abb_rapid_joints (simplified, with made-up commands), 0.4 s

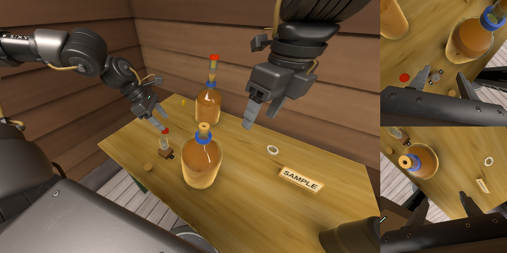R joints 144 7 -101 104 -71 50 -39, 396 -38 1135, 1 0 -100, 77 -64 1, 70. L joints -36 121 48 131 -45 22 97, 427 262 999, 16 -48 -86, -94 -33 1, 61. Torso joints 628. Base. Camera 126 31 1327, 66 26 -70, 37 -93 0
T_ROB_R: MoveAbsJ [144.3,7.3,-101.2,104.3,-70.7,50.5,-39.5], v10, fine, tool0;
T_ROB_R: g_MoveTo 70.1;
T_ROB_L: MoveAbsJ [-36.5,120.9,47.5,131.4,-45.3,22.4,96.9], v10, fine, tool0;
T_ROB_L: g_MoveTo 61.2;
Set_torso [627.6];
Set_base [0.0,0.0,0.0];

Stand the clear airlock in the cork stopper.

T_ROB_R: MoveAbsJ [144.3,7.4,-101.2,104.4,-70.7,50.5,-39.4], v10, fine, tool0;
T_ROB_L: MoveAbsJ [-45.3,117.7,43.6,131.0,-43.0,13.8,88.3], v200, fine, tool0;
